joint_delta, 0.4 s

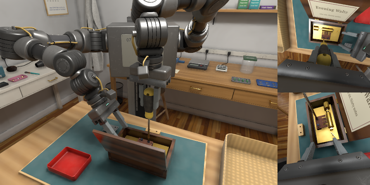R joints 102 35 -106 115 -43 -2 101, 525 -85 82, 21 54 -82, 93 -36 0, 59. L joints 125 -4 -115 76 -73 41 141, 548 18 211, 0 1 -100, -45 -89 -1, 33. Torso joints 680. Camera 1002 -7 488, -88 -2 -47, -1 100 -1

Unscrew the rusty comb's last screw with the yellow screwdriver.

R496498497497500499497501 L502496488496513510529468
